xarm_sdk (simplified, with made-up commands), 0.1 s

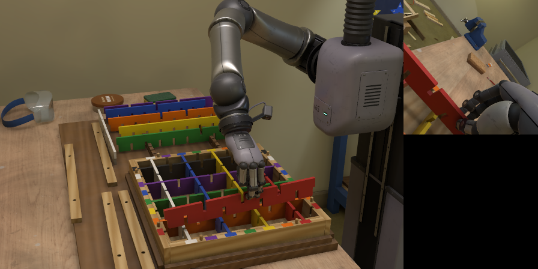R 407 260 122, 0 8 -100, 0 100 8, 1, tips 12 32 104, 21 45 105, 4 46 105, -8 29 52. Base. Camera 753 1100 636, -26 -88 -40, -96 28 0
arm.set_servo_cartesian([406.9, 260.4, 122.0, 175.6, -0.3, 179.9])
arm.set_gripper_position(7)
arm.move_thumb(12.5, 32.2, 104.1)
arm.move_index(21.0, 45.1, 105.1)
arm.move_middle(4.2, 45.8, 105.4)
arm.move_ring(-8.2, 29.5, 52.2)
base.move(0.0, 0.0, 0.0)

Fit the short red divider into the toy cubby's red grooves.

arm.set_servo_cartesian([406.5, 260.5, 119.8, 175.8, 0.4, 179.6])
arm.set_gripper_position(0)
arm.move_thumb(15.1, 51.1, 96.0)
arm.move_index(18.0, 35.3, 100.9)
arm.move_middle(4.1, 36.9, 101.0)
arm.move_ring(-8.2, 29.4, 52.2)
base.move(0.0, 0.1, 0.0)
